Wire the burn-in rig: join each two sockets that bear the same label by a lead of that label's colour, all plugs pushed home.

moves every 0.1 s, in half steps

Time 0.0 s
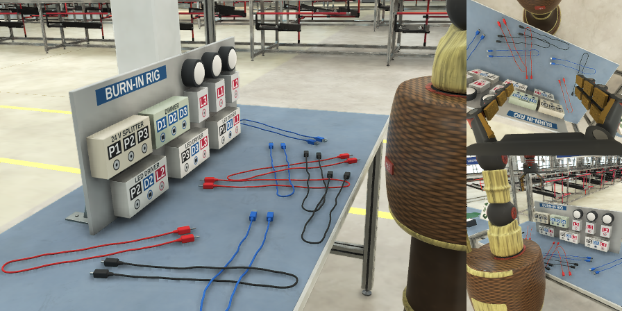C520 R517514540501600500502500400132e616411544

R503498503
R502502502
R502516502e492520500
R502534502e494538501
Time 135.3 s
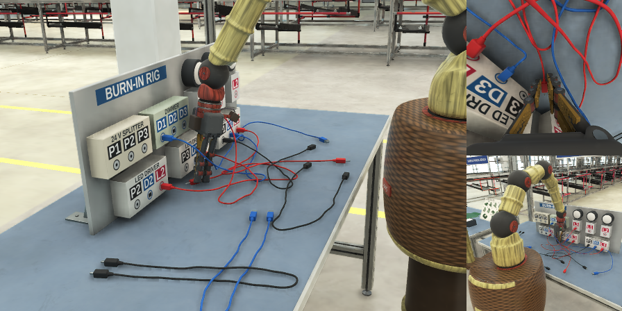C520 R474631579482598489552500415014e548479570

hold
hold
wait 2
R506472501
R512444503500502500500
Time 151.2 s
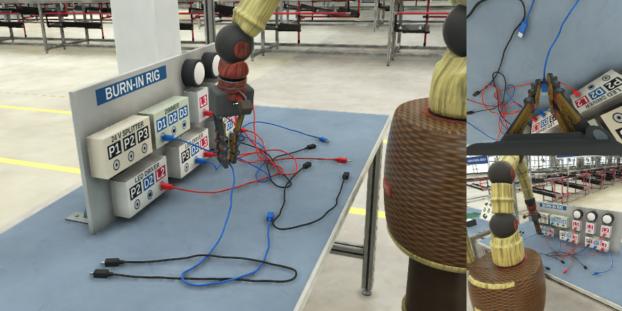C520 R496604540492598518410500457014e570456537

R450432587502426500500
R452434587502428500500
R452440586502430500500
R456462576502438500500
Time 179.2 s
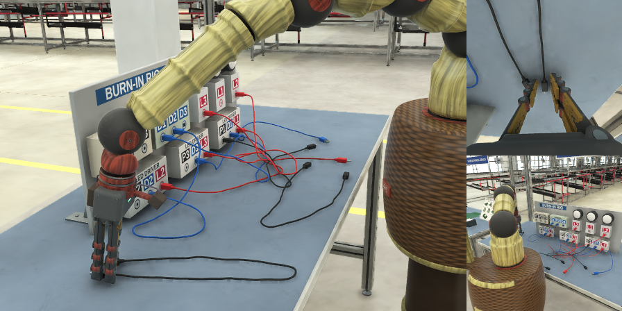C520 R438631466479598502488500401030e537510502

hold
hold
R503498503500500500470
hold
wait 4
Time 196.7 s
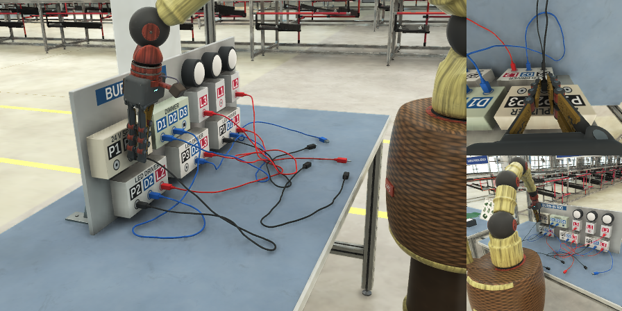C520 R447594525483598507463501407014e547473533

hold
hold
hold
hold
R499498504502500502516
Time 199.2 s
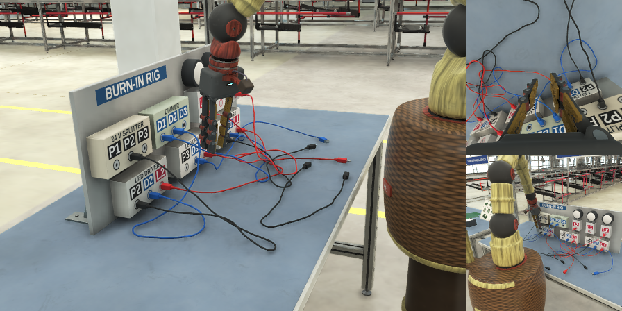C520 R491594540486598515425499434030e573451538

R605522552500538500500
R605522550500536498500
R604522550500536498500
R604522550500538498500
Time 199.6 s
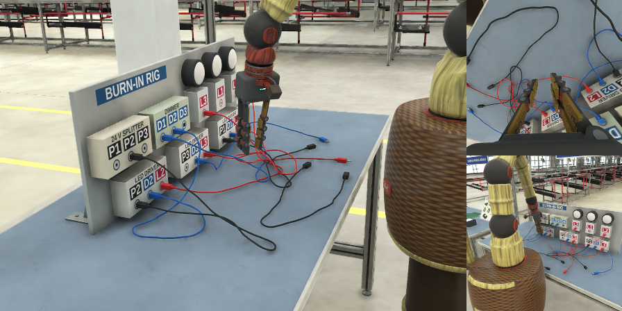C520 R512599550491598518410499456030e582448542

R603522552500538500500
R605520552500538500500
R605520550500538500500
R604522550502538498500
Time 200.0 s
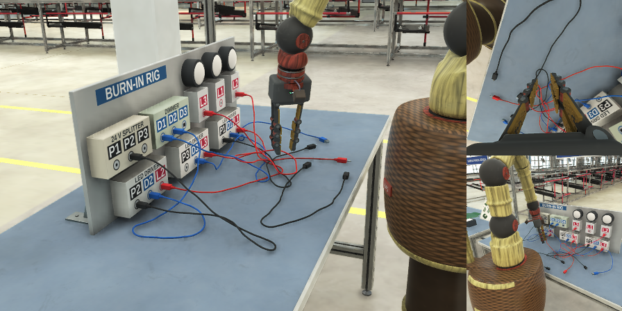C520 R534604560495598519402499482030e591446546

R604522550502536498500
R604522550500536498500
R604522550500538500500
R604522550502538500500
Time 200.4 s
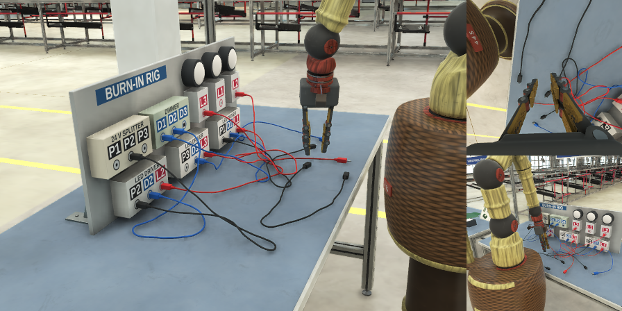C520 R552608569500598520400499505030e599447550

R598522549502534500500
R591524543500532498500
R572528535500526498500
R555530527502520498500
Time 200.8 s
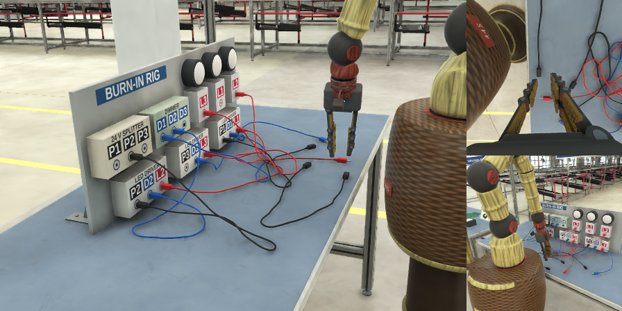C520 R571615578505598519404499529030e605449554

R533526518502512498500
R517518508
R505510503
R502504500
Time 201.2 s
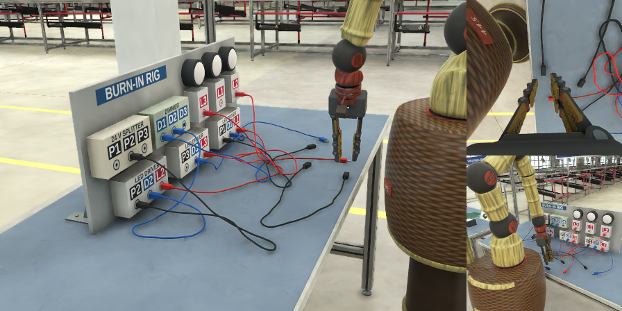C520 R575619580506598520405500533030e605453555

R502500500
hold
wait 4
R500500500
hold
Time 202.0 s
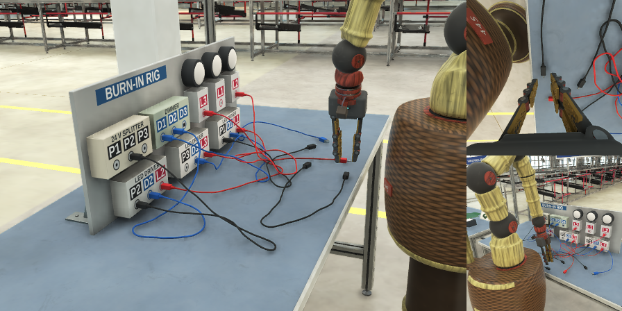C520 R574619580506598520405499532030e605453555

hold
hold
R498508489500502500500
R496520481500504500500
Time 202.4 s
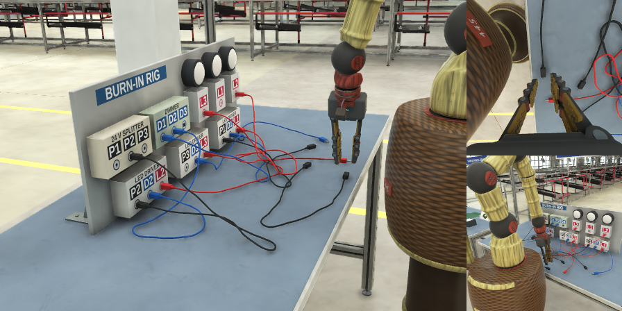C520 R574621578507598520406500533030e604454555

R495532476500506500500e468526495
R495538478
R497536487
R501528496
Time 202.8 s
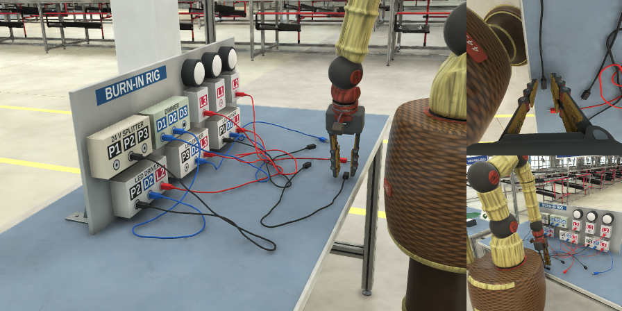C520 R573627575508598520406500535030e599460554

R504518501
R502512500
hold
R500500500
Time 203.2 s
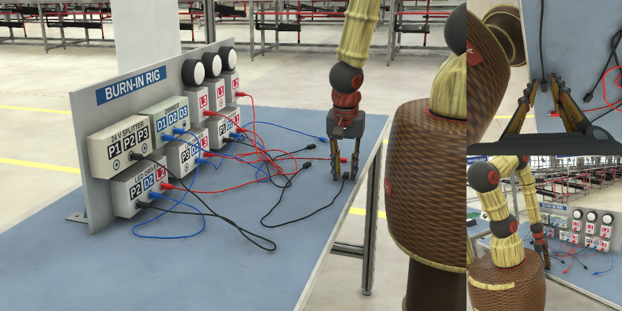C520 R573630575507598520406500535030e598463554

hold
hold
R502500500498500500470
hold
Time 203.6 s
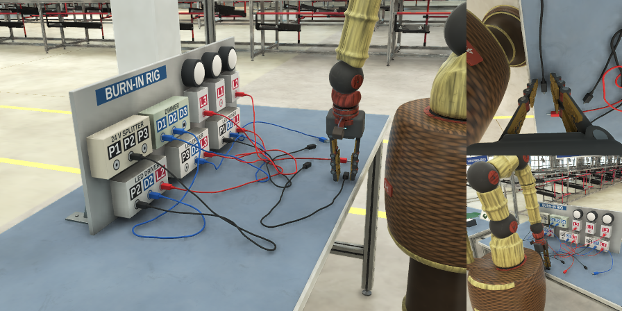C520 R573630575507598519406500535030e598463554

hold
hold
hold
hold
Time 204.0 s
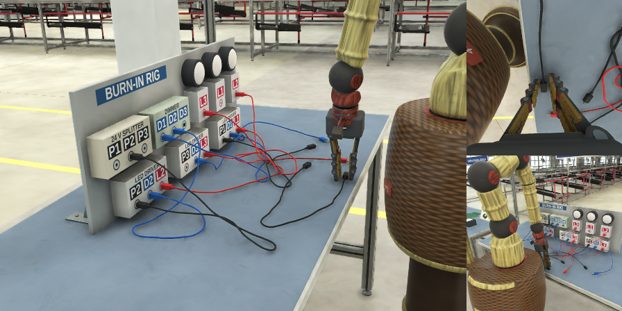C520 R573631575507598519407500535019e598463554

hold
hold
hold
hold
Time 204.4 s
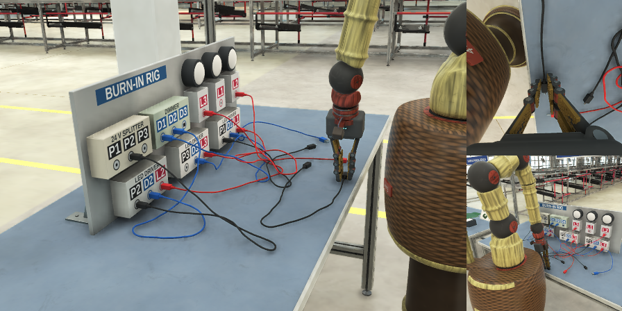C520 R573631575507598519406500535014e598463554

hold
hold
R496474499500498500500
R484450496500490500500
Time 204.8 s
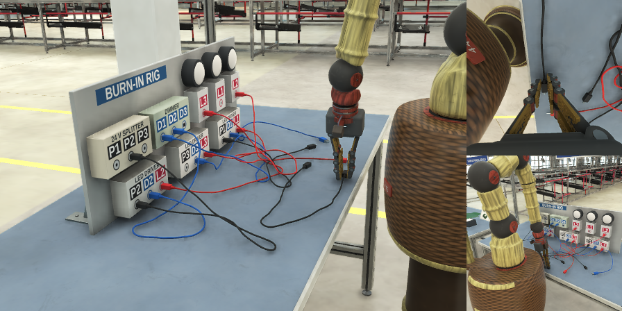C520 R572628575507598519406500534014e598462554

R458436495500476500500
R435442489500460500500
R407450485500446500500
R395458485500436498500
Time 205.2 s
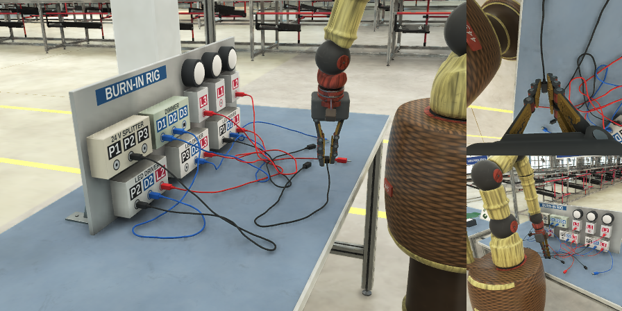C520 R557617572501598521400500504014e597453552

R389462485500434500500
R389462483500434500500
R391462484500434502500
R390464488500434502500
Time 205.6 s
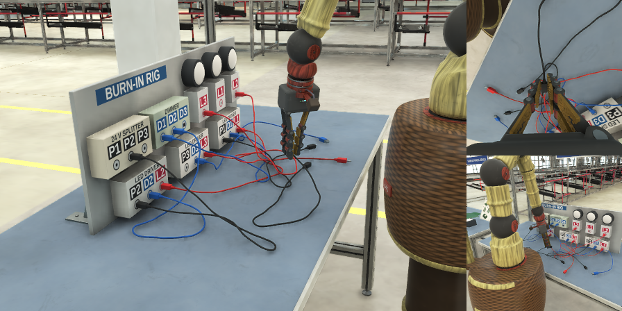C520 R537611569493598520407501464014e588449551

R388472497500438502500
R385478509500444500500
R386486522500450500500
R387492528500454500500
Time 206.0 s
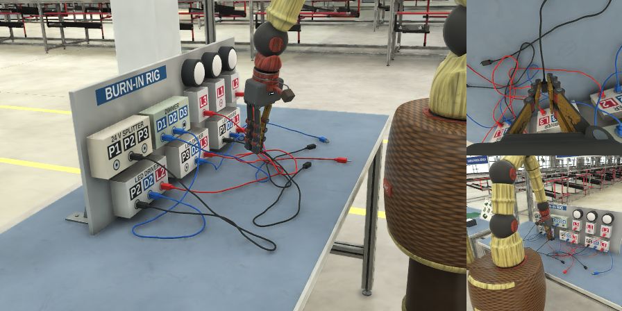C520 R510607571486598514431501428014e576449553

R390496533502456502500
R390498533502456502500
R394508534502458502500
R401524531500464502500
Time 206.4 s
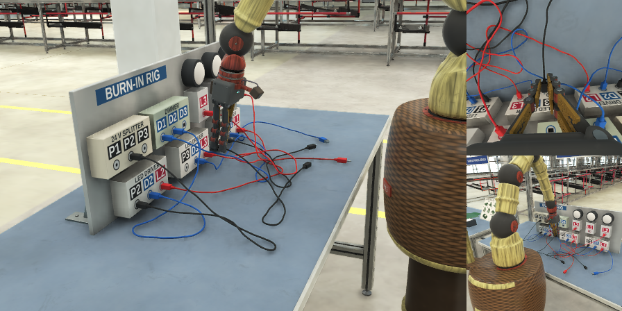C520 R488608578482598510455501411014e564455558

R429552523500476502500
R460570516500488502500
R484568509502496502500
R493550505
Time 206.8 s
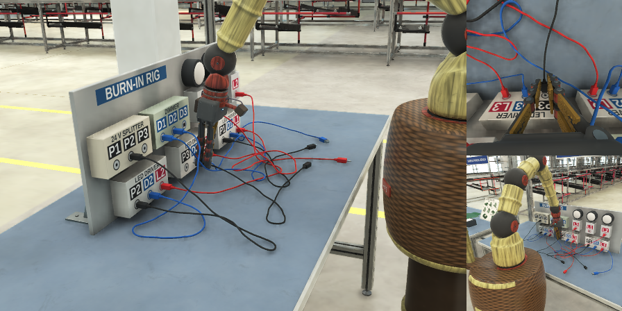C520 R479621581481598508462500407014e553467563

R495526503
R493508503
R491498504
R495498503
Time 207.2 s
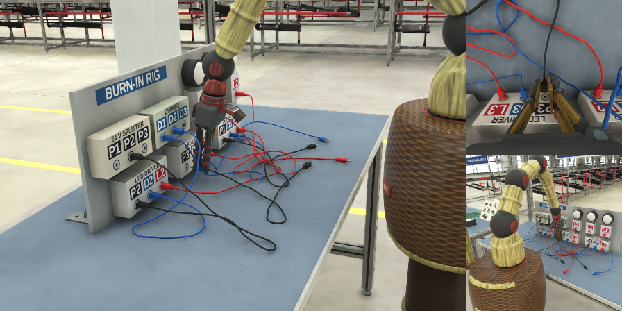C520 R477624582481598508462500407014e551470563

R495498503
R498496502
hold
hold
hold
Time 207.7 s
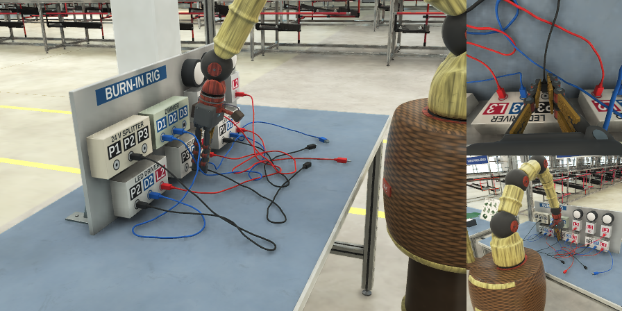C520 R476624582481598508462500407014e550471564

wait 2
R500498500500498500500
R494498499
R492498500500498500500
R489498502
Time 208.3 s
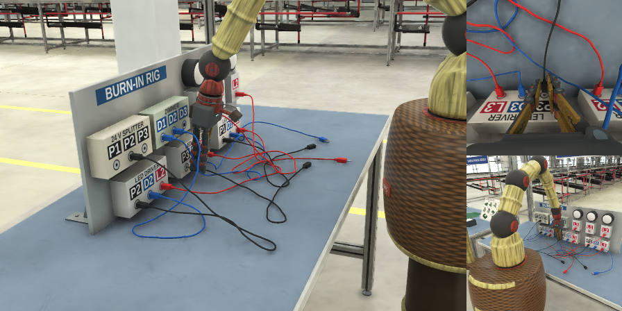C520 R475624582481598508463500407014e550471564

R491498504
R491496504
R490496506
R486496507
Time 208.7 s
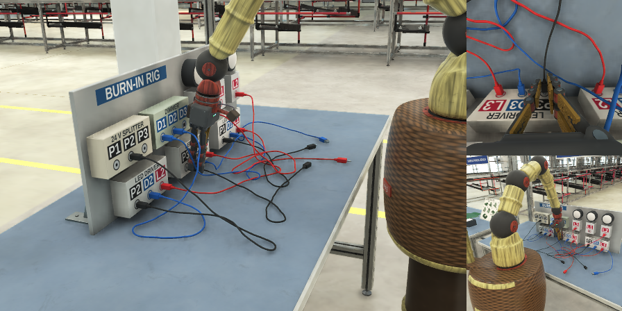C520 R473624583482598508464500407014e549472564

R484496507
R482496506501500504500
R480494508
R477494509501500506500
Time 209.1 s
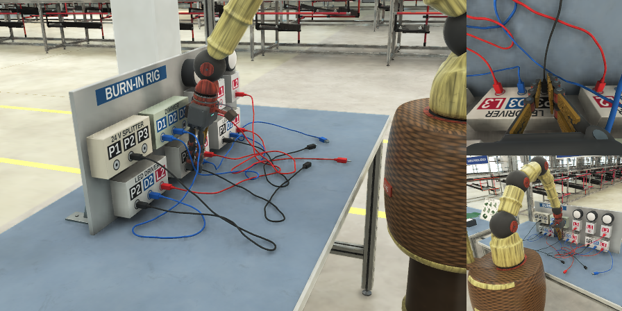C520 R472624583482598508464500407014e548473564

R477494509
R473492510503500507500
R468492513504500509500
R464492514
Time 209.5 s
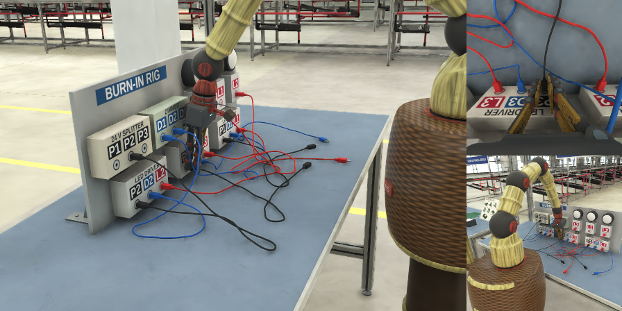C520 R471624584482598508463501407014e547475564

R466490513
R462490516502500511500
R457490517
R500498502500500500500
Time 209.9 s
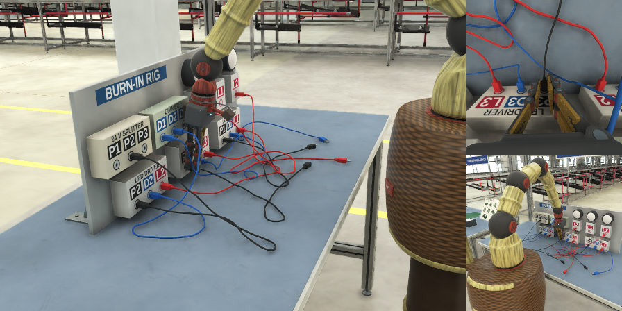C520 R471624584483598507464500407014e546476565

hold
hold
hold
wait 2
R504496501500500500500
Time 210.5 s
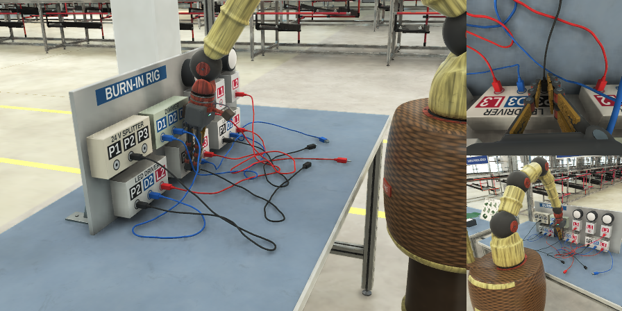C520 R471624584483598507464501407014e547474565

hold
hold
hold
R504496501500500500516
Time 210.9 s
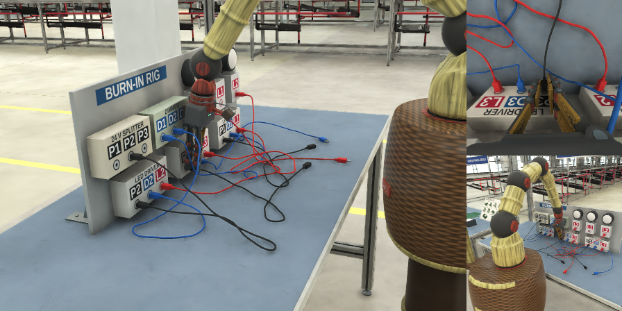C520 R471624584483598507464501407014e548474565

hold
R502498500502500502500
hold
hold
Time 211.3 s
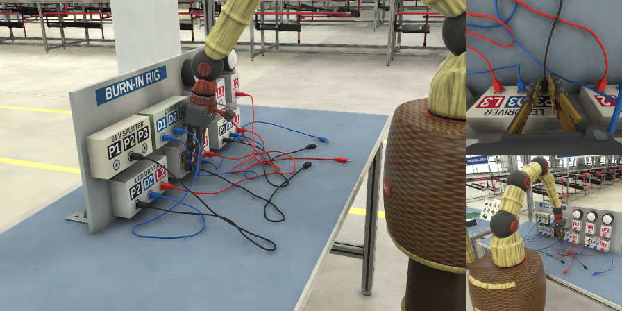C520 R471624584482598507464501407025e548474565

hold
hold
hold
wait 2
R504498499
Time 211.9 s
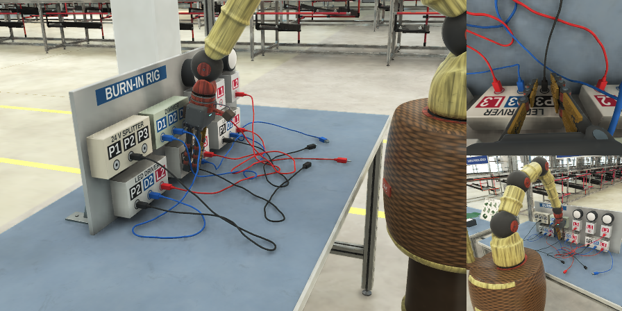C520 R471624584482598508464501407030e548474565

hold
R504496499
R507486497
R513472497500502500500
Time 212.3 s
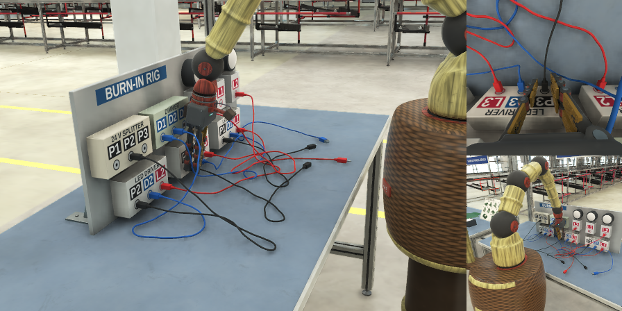C520 R472623583482598508464501407030e548473564

R526448496500504500500
R535426498500508500500
R549408503500514500500
R558398507500520500500
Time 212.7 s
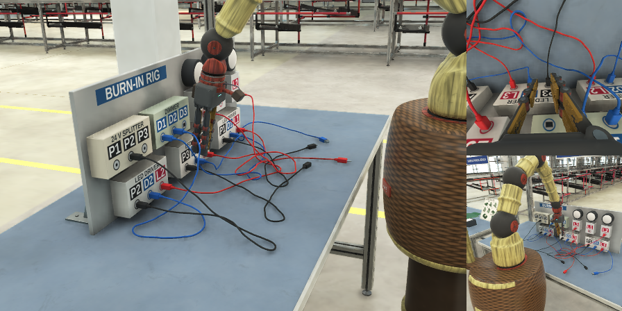C520 R479608584482598509457501410030e557462563

R565396513500526500500
R568398515498530500500
R580418520498542500500
R593444523500558500500
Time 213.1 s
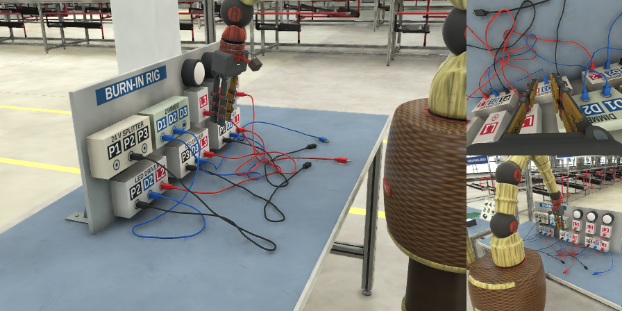C520 R492591586483598511440499420030e574447561

R603482525500568498500
R601510527500572498500
R595534525500574498500
R593544523500574500500
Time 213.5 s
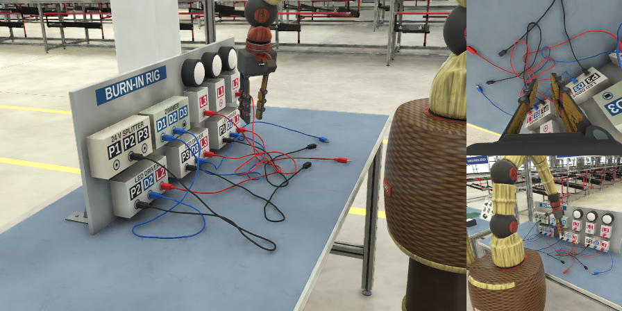C520 R514593592492598519407499464030e582443560

R593546523500574500500
R593546523500574500500
R593546523500574500500
R593546523500572500500
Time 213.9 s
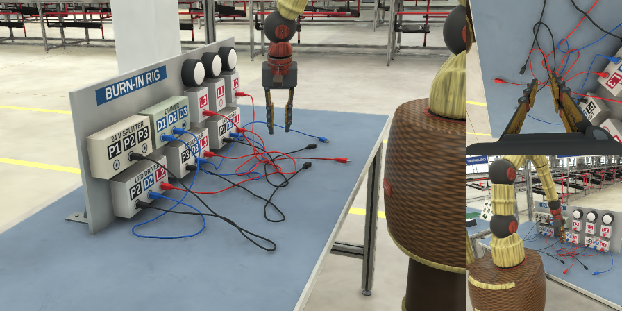C520 R533603597502598520401499515030e584446563

R588544520500570500500
R582544518500566500500
R568544515502554498500
R555544512502542498500
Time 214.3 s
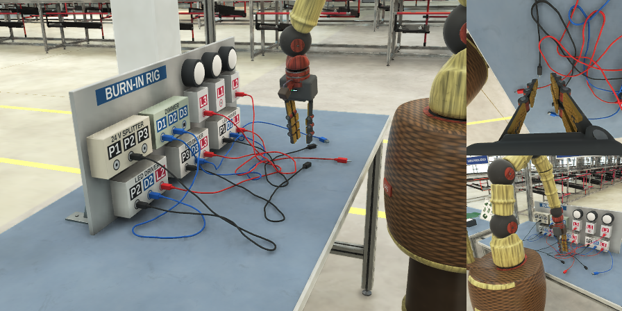C520 R548613600510598517416499555030e584451568

R535536508500528500500
R520526504500516500500
R508514502
R505506497
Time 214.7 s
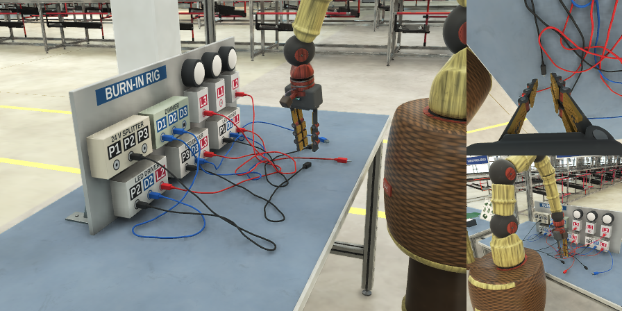C520 R551619602512598516423500563030e582455572

R500500498
R500498498
hold
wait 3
R502508498500498500500
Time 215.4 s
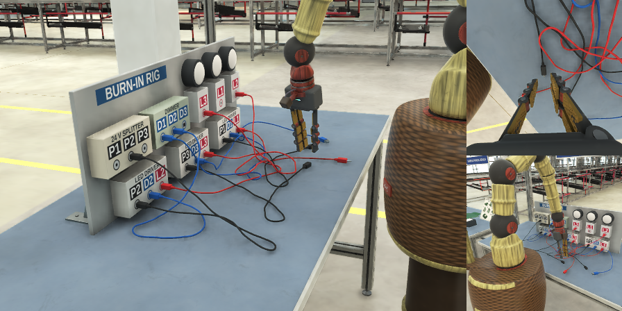C520 R551619601512598516422499563030e581455571

R502522498500494500500
R502536498500494498500
R502538498500496498500e471532510
R502534498500498500500e473528510
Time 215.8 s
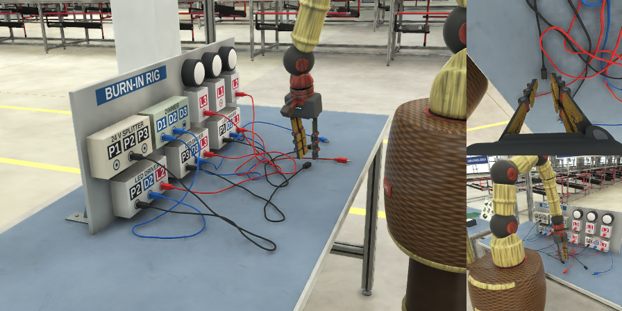C520 R551625601513598517420500560030e577460573

R502524498e480522508
R502516498e484516507
R500508498
R499502496
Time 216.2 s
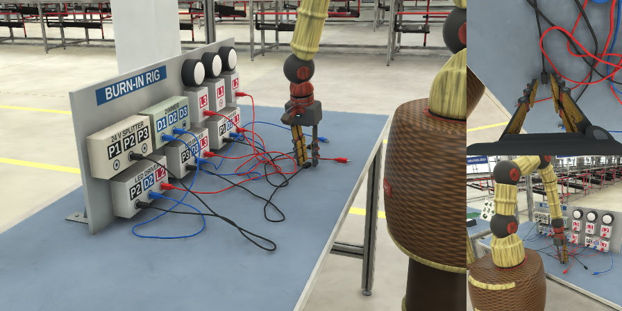C520 R551630601513598516420500560030e575463575

R494500488
R490498481
R487498477
R488500479
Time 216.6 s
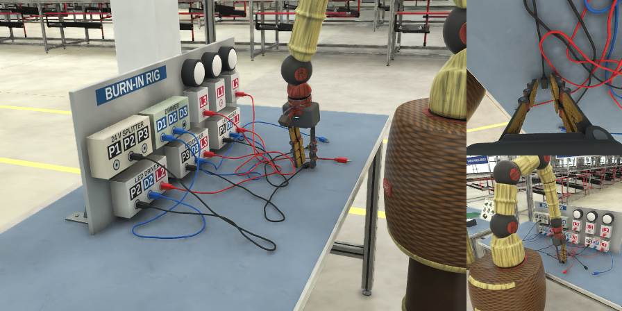C520 R549630598513598517420500560030e573464573

R493500486
R497498493
hold
hold
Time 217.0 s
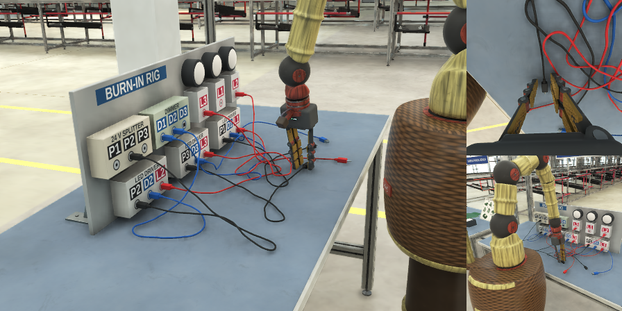C520 R548630597513598517420500560030e572464571

hold
R502498498500500500470
hold
hold
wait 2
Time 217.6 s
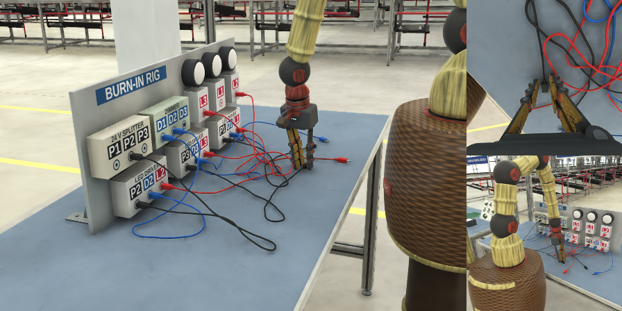C520 R548631596513598517420500560020e572464571

hold
hold
hold
hold
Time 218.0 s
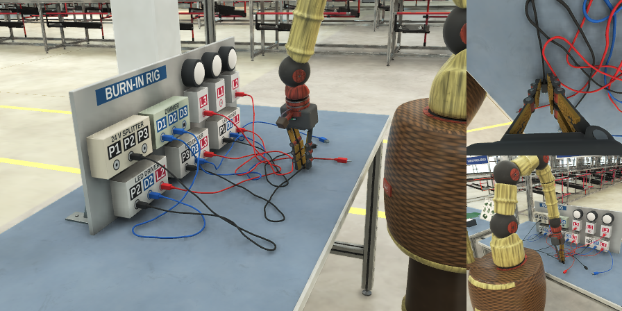C520 R548631596513598517420500560014e572464571

hold
hold
hold
R504474493500496500500
R506452481500492500500
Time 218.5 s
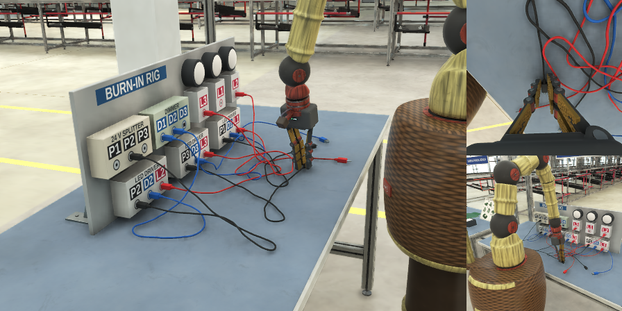C520 R548629596513598517420500559014e573463571

R514444454502482500500
R525456428500472500500
R527468406500460500500
R521476396498454500500
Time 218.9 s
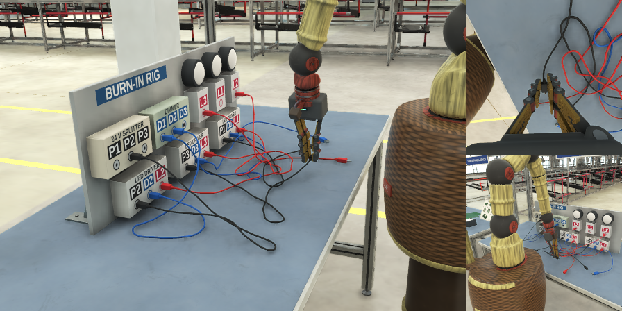C520 R552620583509598520410499543014e582454560

R501472394498450498500
R476464398498446498500
R448456410498444500500
R434452420498446500500
